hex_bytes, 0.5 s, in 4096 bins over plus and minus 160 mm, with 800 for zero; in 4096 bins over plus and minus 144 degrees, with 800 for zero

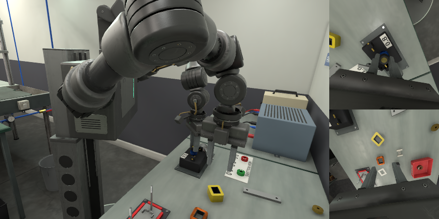R 163 288 442, 0 100 0, 87 0 -50, 44. L 138 379 695, 0 100 0, -23 0 97, 26. Base. Camera 466, 1 30 95, 100 -4 0

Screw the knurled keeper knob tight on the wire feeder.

8008008008008008009887FF7FC804801803B92FC8800800800
